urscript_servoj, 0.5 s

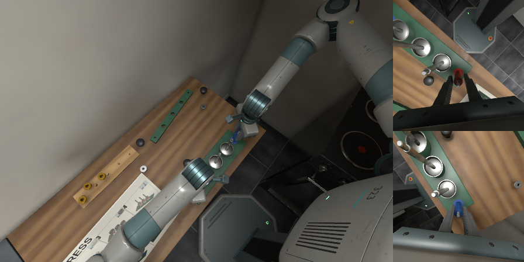R joints 89 40 -125 128 -115 63 -141, 423 -197 78, 0 1 -100, 83 -55 0, 24. L joints 50 32 -79 130 -124 101 145, 390 102 79, 0 0 -100, -80 59 0, 35. Torso joints 894. Base. Camera 333 211 876, 26 -33 -91, -70 -72 6
servoj([1.5487, 0.6962, -2.1875, 2.2417, -2.0131, 1.0971, -2.4679]) # right
rq_move(207) # right
servoj([0.8743, 0.5527, -1.3866, 2.2611, -2.1564, 1.7700, 2.5267]) # left
rq_move(185) # left
set_torso([0.894])
set_base([0.000, 0.000, 0.0000])

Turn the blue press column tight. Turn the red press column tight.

servoj([1.5473, 0.6970, -2.1849, 2.2419, -2.0117, 1.0984, -2.4552]) # right
rq_move(255) # right
servoj([0.8775, 0.5512, -1.3916, 2.2614, -2.1583, 1.7699, 2.5142]) # left
rq_move(255) # left
